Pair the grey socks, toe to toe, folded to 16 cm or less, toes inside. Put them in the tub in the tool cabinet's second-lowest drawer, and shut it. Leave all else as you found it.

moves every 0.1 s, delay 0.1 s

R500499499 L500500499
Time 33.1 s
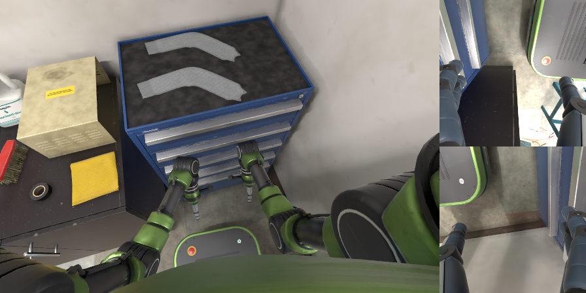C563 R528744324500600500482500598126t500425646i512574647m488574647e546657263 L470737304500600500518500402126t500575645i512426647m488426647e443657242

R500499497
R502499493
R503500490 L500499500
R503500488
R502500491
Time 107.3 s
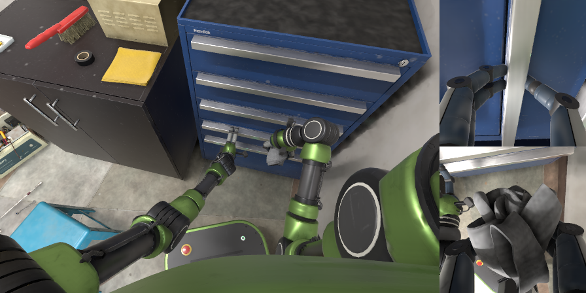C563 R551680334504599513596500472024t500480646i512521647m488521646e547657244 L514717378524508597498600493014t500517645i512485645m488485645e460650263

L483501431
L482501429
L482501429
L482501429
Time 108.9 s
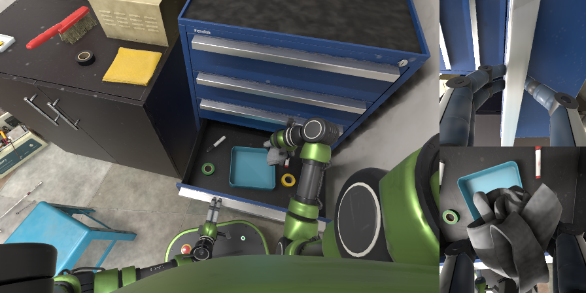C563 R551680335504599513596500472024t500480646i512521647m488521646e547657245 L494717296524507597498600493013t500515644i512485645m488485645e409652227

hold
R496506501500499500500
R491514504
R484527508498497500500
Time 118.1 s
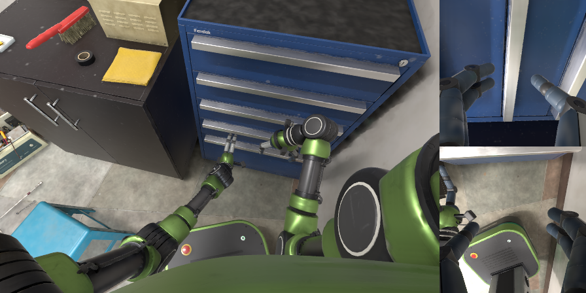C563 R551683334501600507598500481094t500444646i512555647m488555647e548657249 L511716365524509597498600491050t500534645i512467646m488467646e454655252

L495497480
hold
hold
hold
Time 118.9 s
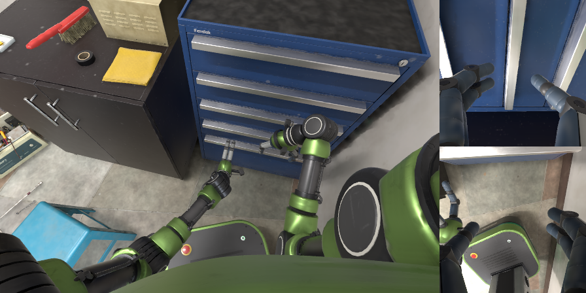C563 R551683334501600507598500481094t500444646i512555647m488555647e548657249 L509715358524509597498600492050t500534645i512467646m488467646e448657244

hold
hold
hold
hold
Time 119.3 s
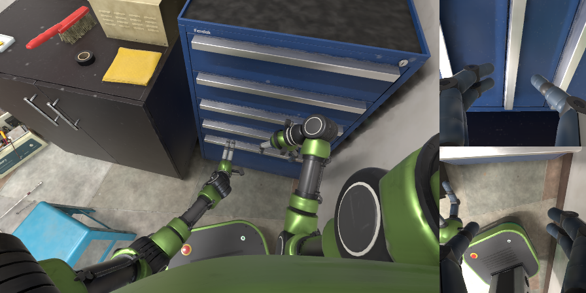C563 R551683334501600507598500481094t500444646i512555647m488555647e548657249 L509715358524509597498600492050t500534645i512467646m488467646e448657244

done
